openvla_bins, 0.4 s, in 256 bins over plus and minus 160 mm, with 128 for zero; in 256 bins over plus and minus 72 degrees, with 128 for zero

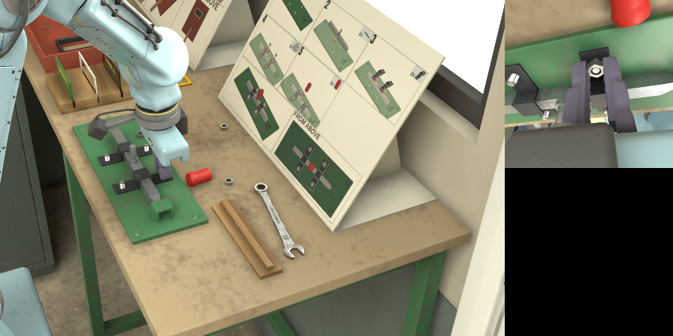R -145 -4 1202, -1 79 61, 43 55 -71, 12. Camera 1667, 2 -80 -60

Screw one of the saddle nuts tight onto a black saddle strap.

132 128 128 126 195 179 0
